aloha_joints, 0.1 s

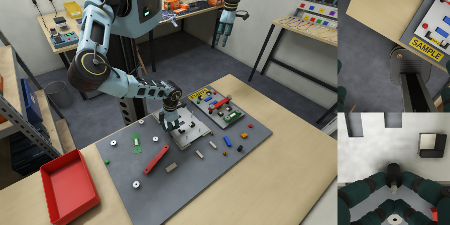R joints 54 65 -99 111 56 -64 87, 337 -292 57, -3 -8 -100, 86 -50 1, 11, tips 18 -13 130, 19 14 130, -19 6 130, -19 -4 130. L joints 96 52 -97 113 -87 87 -29, 436 183 315, 0 0 -100, 0 -100 0, 112, tips 19 66 131, 19 -66 131, -19 -66 131, -19 66 131. Torso joints 866. Base. Camera 550 -733 716, -29 60 -75, 91 42 -1
[1.679, 0.906, -1.685, 1.973, -1.521, 1.518, -0.508, 1.00, 0.019, 0.066, 0.131, 0.019, -0.066, 0.131, -0.019, -0.066, 0.131, -0.019, 0.066, 0.131, 0.947, 1.132, -1.724, 1.937, 0.978, -1.111, 1.527, 0.10, 0.018, -0.013, 0.130, 0.019, 0.014, 0.130, -0.019, 0.006, 0.130, -0.019, -0.004, 0.130, 0.866, 0.000, 0.000, 0.000]

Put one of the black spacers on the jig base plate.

[1.679, 0.905, -1.685, 1.972, -1.521, 1.518, -0.508, 1.00, 0.019, 0.066, 0.131, 0.019, -0.066, 0.131, -0.019, -0.066, 0.131, -0.019, 0.066, 0.131, 0.947, 1.135, -1.724, 1.938, 0.980, -1.112, 1.525, 0.00, 0.019, -0.010, 0.129, 0.019, 0.010, 0.128, -0.019, 0.001, 0.128, -0.019, 0.000, 0.128, 0.866, 0.000, 0.000, 0.000]
